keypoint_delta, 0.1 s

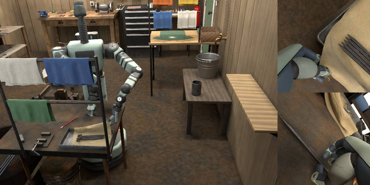R -386 1004 1517, -1 100 1, -16 1 -99, 8, tips 14 25 91, 15 54 91, 5 36 62, -8 34 55. L -266 948 1330, -89 41 -21, -44 -88 19, 0, tips 12 -39 105, 19 -44 106, 3 -38 104, -11 -38 102. Base. Camera 1724, -2 47 88, 100 4 0

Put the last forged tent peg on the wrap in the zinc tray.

R500503500501499504499500495t500500500i500499500m500500500r500500499 L500499500t505467483i496523489m501508495r500500500 B500500500
